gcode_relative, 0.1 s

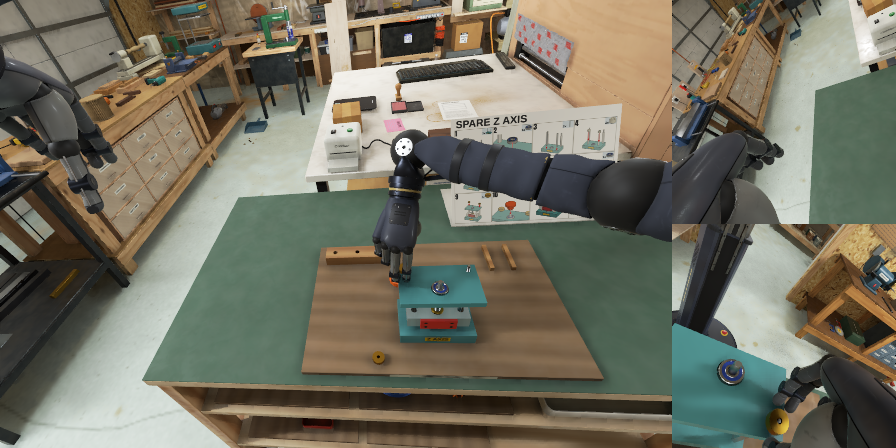R 527 -151 169, 1 1 -100, -67 74 0, 32, tips 15 23 124, 24 70 126, 6 71 126, -10 41 66, -21 39 59. L 584 222 497, 0 0 -100, -100 0 0, 96, tips 15 12 123, 21 -106 124, 4 -106 125, -13 -107 122, -28 -104 102. Base. Camera 188 97 646, 72 -26 -64, -44 -89 -13

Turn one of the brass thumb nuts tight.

T1 G91 G1 X0.5 Y0.1 Z-0.4 A0.2 B0.2 C3.6 S32.6
